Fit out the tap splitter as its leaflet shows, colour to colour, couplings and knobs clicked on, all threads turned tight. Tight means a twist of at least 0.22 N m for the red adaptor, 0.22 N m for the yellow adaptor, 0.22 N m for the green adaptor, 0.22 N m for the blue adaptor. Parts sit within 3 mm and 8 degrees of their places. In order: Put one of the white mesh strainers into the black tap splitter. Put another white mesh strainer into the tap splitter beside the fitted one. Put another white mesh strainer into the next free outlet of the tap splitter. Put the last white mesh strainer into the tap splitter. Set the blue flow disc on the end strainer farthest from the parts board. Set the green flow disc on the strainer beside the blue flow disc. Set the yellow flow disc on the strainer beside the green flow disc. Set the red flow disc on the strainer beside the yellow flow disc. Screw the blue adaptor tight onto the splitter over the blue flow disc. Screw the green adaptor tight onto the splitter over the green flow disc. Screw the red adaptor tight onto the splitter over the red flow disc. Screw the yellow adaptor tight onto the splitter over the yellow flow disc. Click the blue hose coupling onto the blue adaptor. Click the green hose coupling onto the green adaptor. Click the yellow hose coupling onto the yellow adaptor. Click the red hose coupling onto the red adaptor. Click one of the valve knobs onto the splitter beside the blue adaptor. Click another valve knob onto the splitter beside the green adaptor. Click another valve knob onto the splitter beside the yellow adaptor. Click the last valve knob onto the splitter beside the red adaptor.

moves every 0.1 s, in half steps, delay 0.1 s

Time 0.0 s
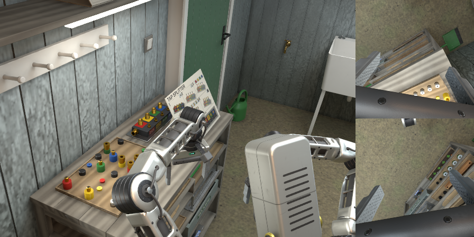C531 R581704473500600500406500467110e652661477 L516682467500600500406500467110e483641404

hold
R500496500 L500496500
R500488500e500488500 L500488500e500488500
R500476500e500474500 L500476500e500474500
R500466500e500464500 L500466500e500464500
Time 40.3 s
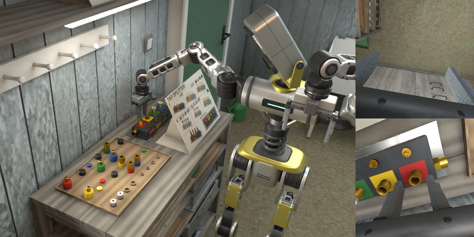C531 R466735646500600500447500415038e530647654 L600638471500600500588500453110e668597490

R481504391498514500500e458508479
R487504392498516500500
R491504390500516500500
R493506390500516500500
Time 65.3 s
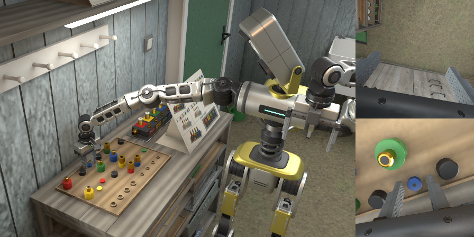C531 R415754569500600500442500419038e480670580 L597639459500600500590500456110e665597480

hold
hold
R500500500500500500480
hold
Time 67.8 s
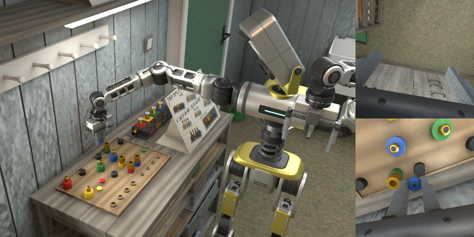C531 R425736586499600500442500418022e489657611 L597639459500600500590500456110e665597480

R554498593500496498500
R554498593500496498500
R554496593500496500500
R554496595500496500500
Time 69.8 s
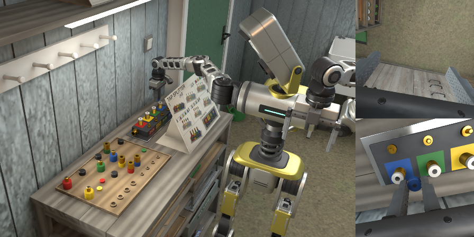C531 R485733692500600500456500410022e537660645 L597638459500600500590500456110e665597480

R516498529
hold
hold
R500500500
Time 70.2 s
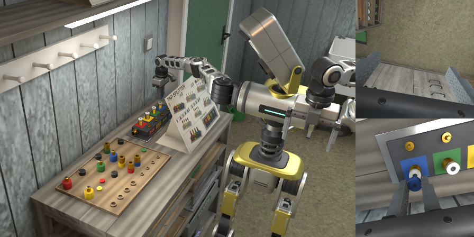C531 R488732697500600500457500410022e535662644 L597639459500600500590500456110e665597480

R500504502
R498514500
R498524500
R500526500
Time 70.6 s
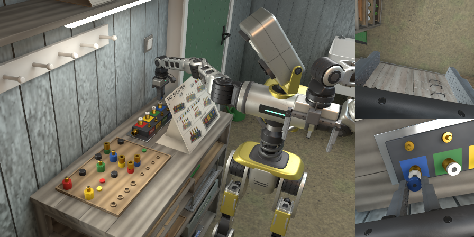C531 R488734698500600500457500410022e534663644 L597639459500600500590500456110e665597480

R500520500
R498514500
R498510500
R500506500
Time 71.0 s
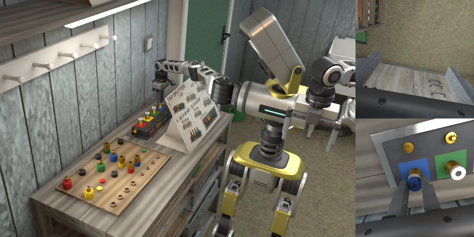C531 R488739698500600501457500410022e533666643 L597638459500600500590500456110e665597480

hold
hold
R500500500498500500512
hold
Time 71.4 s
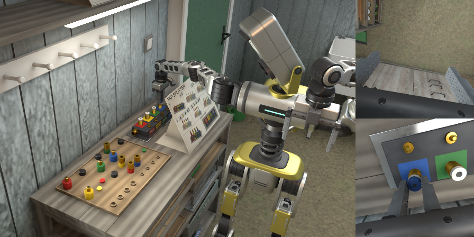C531 R488739698500600500457500410022e532667643 L597639459500600500590500456110e665597480

hold
hold
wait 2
R500478498500500500504
R498458490500502500500
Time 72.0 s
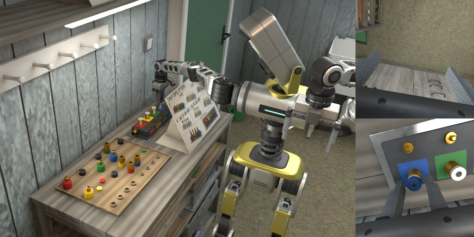C531 R488739697500600500457500410036e531667643 L597639459500600500590500456110e665597480

R489462466500512500500e541456512
R475480437500528500500e535440509
R467496414500554500500e518430503
R465506399500578500500e493420495
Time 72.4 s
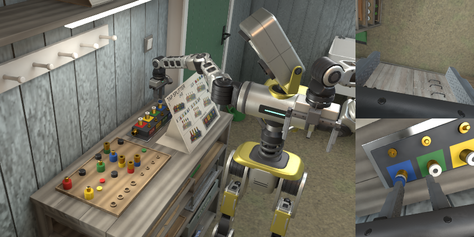C531 R485732690500600500448500415038e538657645 L597639459500600500590500456110e665597480

R464510393498592502500e463406480
R464512393498596502500e444416471
R466512395498592500500e444438467
R464510395500578500500e446454467
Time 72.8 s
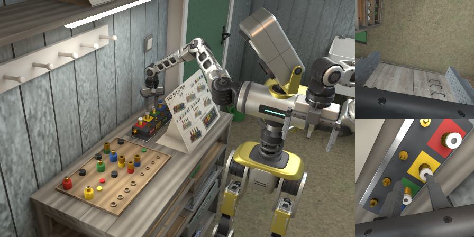C531 R477734665500600500404500472038e532639642 L597639459500600500590500456110e665597480

R464510395500548500500e450466468
R466510395498518500500e452476468
R468510394e454484469
R472510394
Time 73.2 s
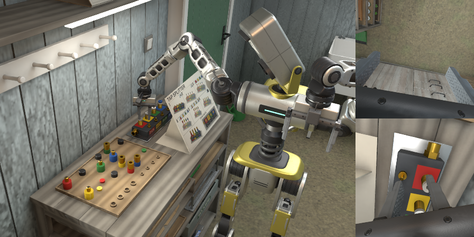C531 R470736645500600500400500501038e520630634 L597639459500600500590500456110e665597480

R484512392
R500512393
R519512394
R530510399
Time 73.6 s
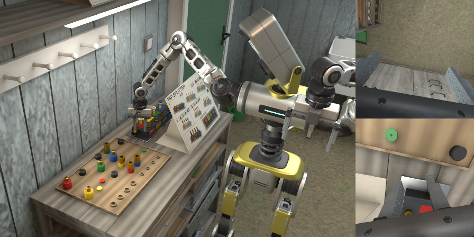C531 R467739618500600500400500501038e511627626 L597639459500600500590500456110e665597480

R531508418
R527506442
R515504470
R504502490
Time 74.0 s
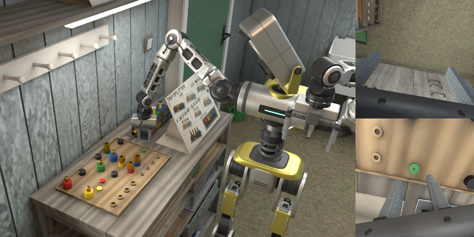C531 R474741602500600500400500501038e505622618 L597639459500600500590500456110e665597480

hold
hold
R498520502
R498540500
R498548500
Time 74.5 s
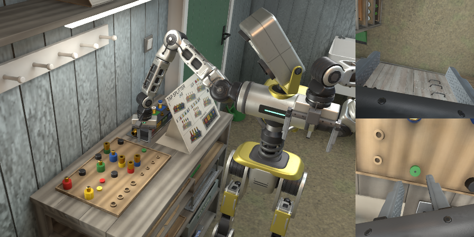C531 R474742602500600500400500501038e503623617 L597638459500600500590500456110e665597480

R498544500
R500538500
R502530500
R500518500
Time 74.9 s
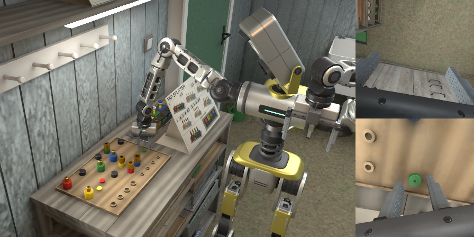C531 R473752602500600500400500501038e497630615 L597638459500600500590500456110e665597480

R498510502
hold
hold
R500500500500502500480
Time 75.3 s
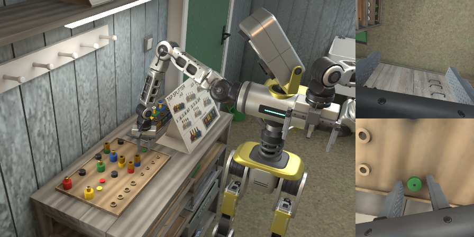C531 R473755602500600500400500501038e496633614 L597639459500600500590500456110e665597480

hold
hold
hold
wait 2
R500478500
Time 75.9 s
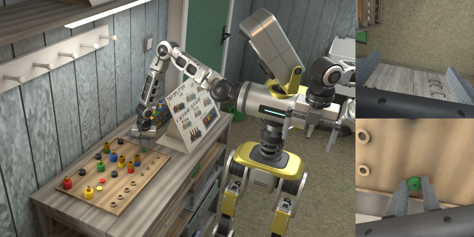C531 R473755602500600500400500502022e496632614 L597639459500600500590500456110e665597480

R500452500
R500426502
R497416508
R485436530
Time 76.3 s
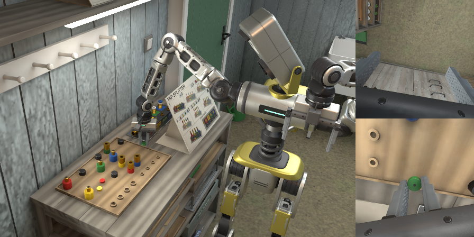C531 R473743602500600500400500502022e501625616 L597639459500600500590500456110e665597480

R475464557
R469484580500500500500
R469494594
R480496602
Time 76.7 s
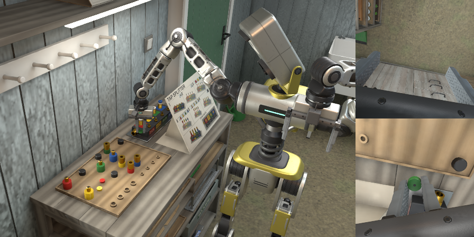C531 R468735616500600500400500502022e510622623 L597639459500600500590500456110e665597480

R494496604502496500500
R508494604502482500500
R520494602500464500500
R527496599500440500500
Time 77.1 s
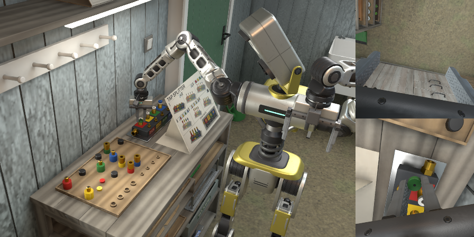C531 R467734639500600500400500492022e517628631 L597639459500600500590500456110e665597480

R529496600502420500500
R531496600502410500500
R531494600500408500500
R529494600500414500500
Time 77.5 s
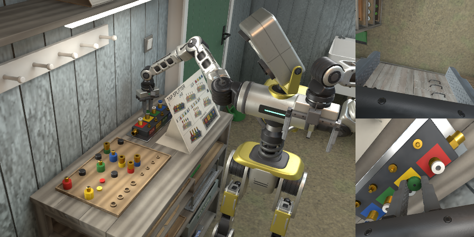C531 R474733661500600500422500438022e529637640 L597639459500600500590500456110e665597480

R528496595502428500500
R524498579502456500500
R519496558502482498500
R510498530
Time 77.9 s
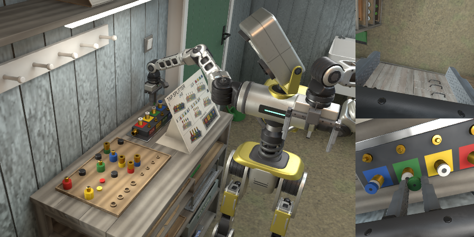C531 R480733680500600500455500411022e535647644 L597638459500600500590500456110e665597480

R501500508500498500500
hold
hold
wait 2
R500510500
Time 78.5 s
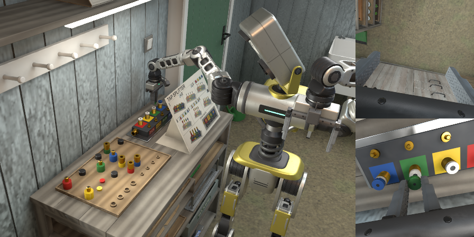C531 R480732682500600500456500410022e535649644 L597638459500600500590500456110e665597480

R498520500
R498522500
R500518500
R500514500
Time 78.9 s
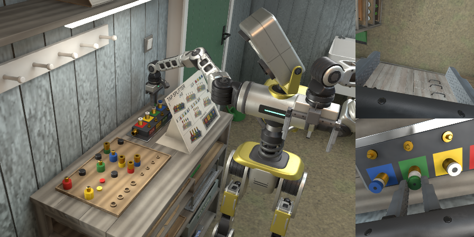C531 R480736682500600500456500410022e534651644 L597638459500600500590500456110e665597480

R500510500
hold
hold
hold
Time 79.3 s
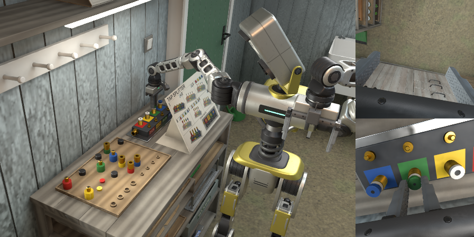C531 R480738682500600500456500410022e534653644 L597638459500600500590500456110e665597480

R500500500500500500512
hold
hold
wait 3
R499480496500500500504
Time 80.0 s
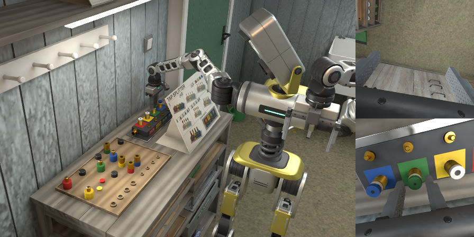C531 R480738682500600500456500410034e534653644 L597639459500600500590500456110e665597480

R494462487
R485466463500498500500
R475482437500494500500e495458493
R464496418500488500500
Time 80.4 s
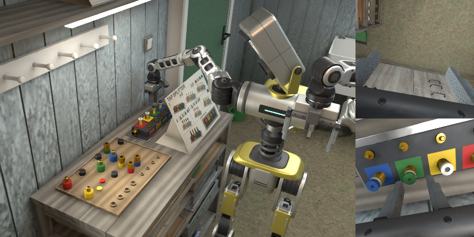C531 R478732678500600500457500410038e535647644 L597638459500600500590500456110e665597480

R460504405500480500500
R459508400500474500500
R459506400500470500500
R461506401498470500500
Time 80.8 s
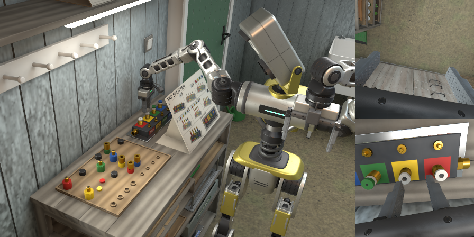C531 R470732658500600500470500405038e530641642 L597639459500600500590500456110e665597480

R463508399498470500500
R465508399500470500500
R467506398500470500500
R469506398500474500500
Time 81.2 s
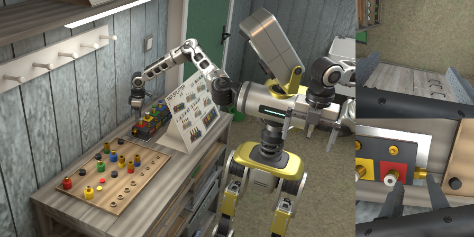C531 R462734636500600500493500400038e522639638 L597638459500600500590500456110e665597480

R471506398500480500500
R471508398498488500500
R474508397
R474506397
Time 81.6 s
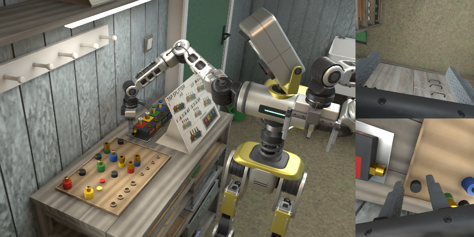C531 R455735613500600500508500400038e512640632 L597639459500600500590500456110e665597480

R472506396
R471506398
R471506398
R473508399
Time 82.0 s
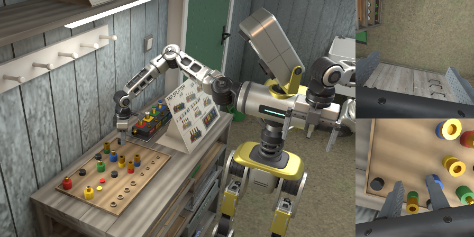C531 R450737593501600500509500400038e500643624 L597639459500600500590500456110e665597480

R474508397
R472506396
R471506398
R471506398
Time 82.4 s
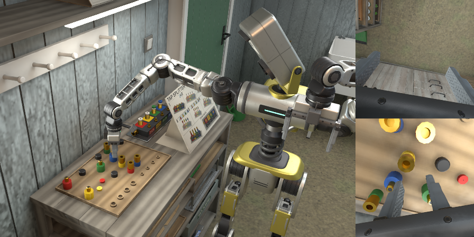C531 R443738568501600500509500400038e490651612 L597638459500600500590500456110e665597480

R472506396
R474506397
R475506401
R478506418
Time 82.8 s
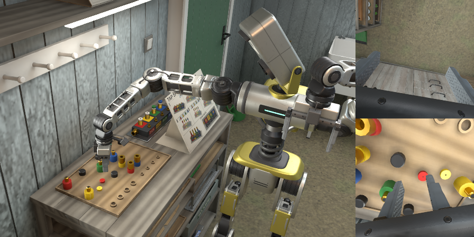C531 R437740545501600500509500400038e482661596 L597638459500600500590500456110e665597480

R483504441e489514442
R490502470
hold
R500500502
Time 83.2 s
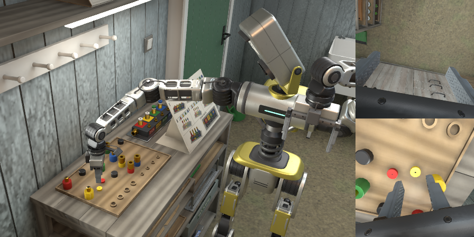C531 R434741531500600500509500400038e480665583 L597639459500600500590500456110e665597480

hold
R500504500
R498520500
R498538500
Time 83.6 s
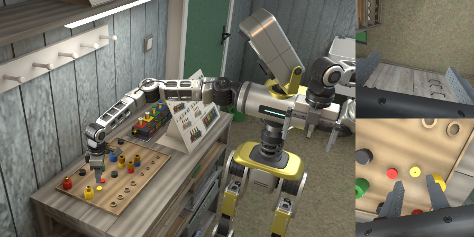C531 R434741531500600500509500400038e480665583 L597638459500600500590500456110e665597480

R498546500
R500546500
R500538502
R500530500
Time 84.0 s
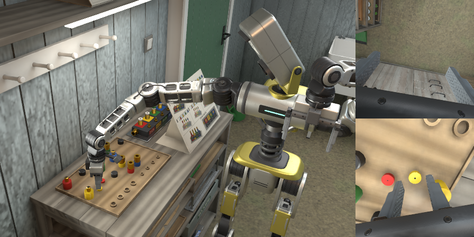C531 R433750531500600500509500400038e480669580 L597639459500600500590500456110e665597480

R500520500
R500512500
hold
hold
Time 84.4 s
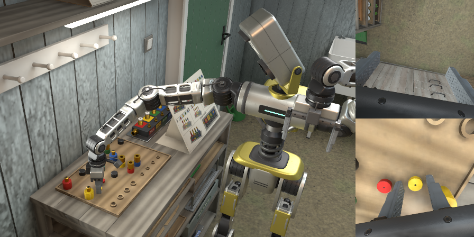C531 R433755531500600500509500400038e480671578 L597639459500600500590500456110e665597480

R500500500500500500480
hold
hold
hold
